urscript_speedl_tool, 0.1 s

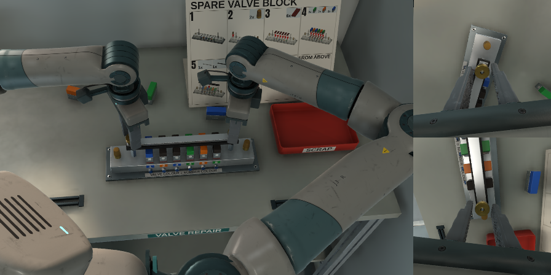R 118 932 645, 0 100 0, 16 0 99, 36. L -131 932 618, 0 100 0, -50 0 87, 36. Base. Camera 1854, 4 83 56, 100 -5 0

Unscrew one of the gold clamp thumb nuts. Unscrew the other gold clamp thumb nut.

speedl(in_tool([0.000, 0.000, 0.000, 0.00, 0.01, 2.14]), a=5) # right
rq_move(183) # right
speedl(in_tool([0.004, -0.007, 0.007, 0.00, 0.03, 2.15]), a=5) # left
rq_move(184) # left
set_base([0.000, 0.000, 0.00])
